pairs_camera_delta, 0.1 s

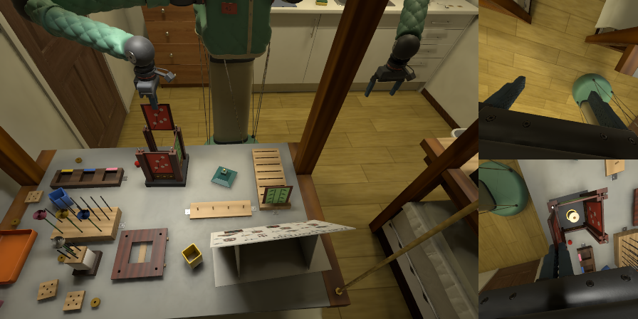R -314 -203 930, -4 63 77, 2 78 -63, 4. L 626 -296 1107, -3 63 78, -99 8 -10, 110. Base. Camera 937, 3 -63 -78

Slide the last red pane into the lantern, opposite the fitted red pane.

R: position x=+0 y=+3 z=+3 rotation rx=-0.1 ry=+0.0 rz=+0.0 grip=-4 | L: position x=+0 y=+0 z=+0 | base forward=+0 left=+0 turn_left=+0.0
